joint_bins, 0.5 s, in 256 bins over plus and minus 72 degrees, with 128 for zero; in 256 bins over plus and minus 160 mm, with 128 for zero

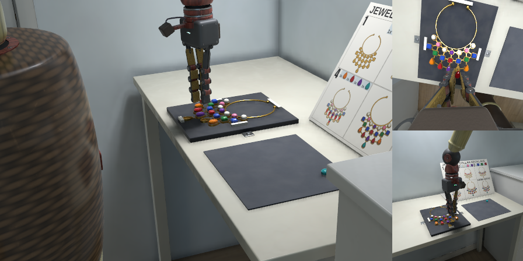R joints -32 40 36 76 0 28 28, 544 327 862, 0 0 -100, 8 -100 0, 12. Torso joints 373. Camera 57 -674 1246, 39 83 -39, 89 -44 -6

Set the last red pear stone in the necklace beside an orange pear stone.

128 134 129 124 128 124 128 0 128
